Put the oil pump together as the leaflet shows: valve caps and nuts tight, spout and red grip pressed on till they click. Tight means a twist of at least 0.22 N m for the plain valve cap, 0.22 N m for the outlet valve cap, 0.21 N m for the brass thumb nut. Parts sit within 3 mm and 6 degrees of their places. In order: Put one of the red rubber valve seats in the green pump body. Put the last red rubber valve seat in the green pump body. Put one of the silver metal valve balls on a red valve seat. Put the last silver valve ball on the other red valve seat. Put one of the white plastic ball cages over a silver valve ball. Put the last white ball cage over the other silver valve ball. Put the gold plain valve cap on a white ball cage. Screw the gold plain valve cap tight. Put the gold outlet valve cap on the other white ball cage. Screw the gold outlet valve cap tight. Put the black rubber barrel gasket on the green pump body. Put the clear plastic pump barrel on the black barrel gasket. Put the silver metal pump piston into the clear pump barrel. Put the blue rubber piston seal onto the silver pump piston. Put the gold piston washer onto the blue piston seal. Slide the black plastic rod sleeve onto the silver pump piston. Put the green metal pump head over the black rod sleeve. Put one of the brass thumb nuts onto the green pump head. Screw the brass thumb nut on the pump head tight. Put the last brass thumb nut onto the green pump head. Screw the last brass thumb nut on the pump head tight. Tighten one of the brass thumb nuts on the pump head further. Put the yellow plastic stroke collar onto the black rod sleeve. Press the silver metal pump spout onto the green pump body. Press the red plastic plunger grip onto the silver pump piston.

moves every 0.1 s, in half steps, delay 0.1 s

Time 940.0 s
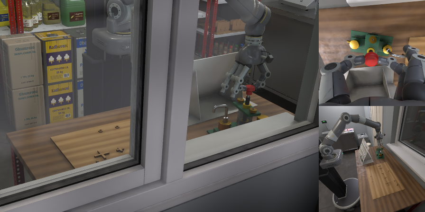C526 R591661626504600491410500456030t500471657i530594676m500524659r470597676e525559701

R500490500
hold
hold
R500502500503500503500
R500504500507500504500
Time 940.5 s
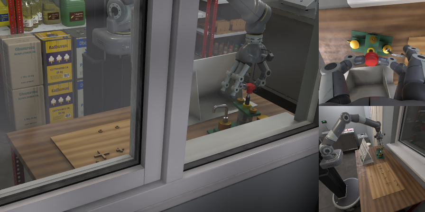C526 R591660626503600492410499456030t500471657i530594676m500524659r470597676e526560701

R500508500507500504500
R498510499
R501506498
R501502496
R499502497
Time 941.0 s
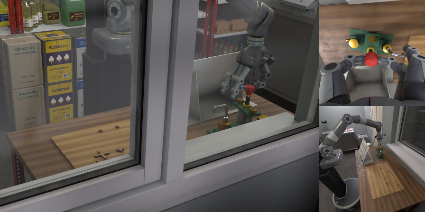C526 R591661625501600495410499456030t500471657i530594676m500524659r470597676e527562699

R495502503
R496502505
R500502506
R506504502
R507504498
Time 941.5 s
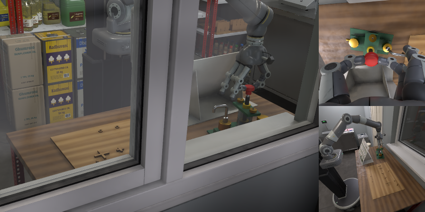C526 R591661626502600495410499456030t500471657i530594676m500524659r470597676e527562700

R503506499
R498508499
R498510499
R498512499
hold
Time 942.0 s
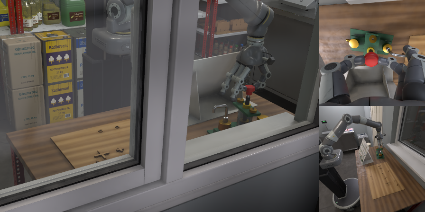C526 R591661625502600495410499456030t500471657i530594676m500524659r470597676e527562699

hold
R499504502
R499498502
R500492500
R500488500
